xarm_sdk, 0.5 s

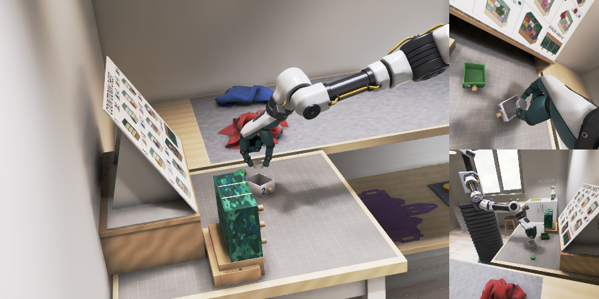R 374 -749 85, 0 0 -100, 53 -85 0, 12, tips 14 28 124, 15 66 126, 6 44 68, -10 41 61, -21 40 55. Base. Camera 1374 356 772, -58 -71 -40, -74 66 -11
arm.set_servo_cartesian([374.5, -749.5, 84.9, 180.0, 0.0, 32.1])
arm.set_gripper_position(109)
arm.move_thumb(14.4, 27.7, 124.4)
arm.move_index(14.9, 66.4, 125.7)
arm.move_middle(6.5, 43.6, 68.0)
arm.move_ring(-10.1, 40.9, 60.9)
arm.move_little(-21.5, 40.1, 55.0)
base.move(0.0, 0.0, 0.0)

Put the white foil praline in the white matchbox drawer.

arm.set_servo_cartesian([374.9, -752.5, 62.3, 180.0, 0.0, 32.1])
arm.set_gripper_position(0)
arm.move_thumb(14.2, 31.9, 123.4)
arm.move_index(15.3, 61.6, 124.7)
arm.move_middle(6.3, 43.6, 68.8)
arm.move_ring(-10.3, 41.1, 60.8)
arm.move_little(-20.5, 40.1, 55.7)
base.move(-0.2, -0.2, 0.0)
